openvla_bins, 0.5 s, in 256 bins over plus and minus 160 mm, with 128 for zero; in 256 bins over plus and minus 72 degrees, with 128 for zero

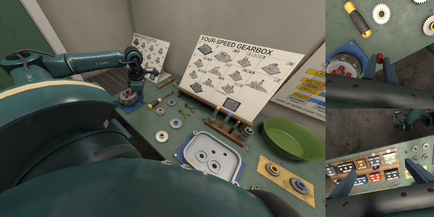R 438 296 -94, 0 69 72, -72 -50 48, 110. L -111 -51 561, 0 70 72, 2 72 -70, 17. Base. Head 44 46. Camera 488, 0 -69 -72

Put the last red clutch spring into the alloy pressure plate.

128 128 128 128 128 128 255 53 88 168 128 128 128 21 128 128 128 128 128
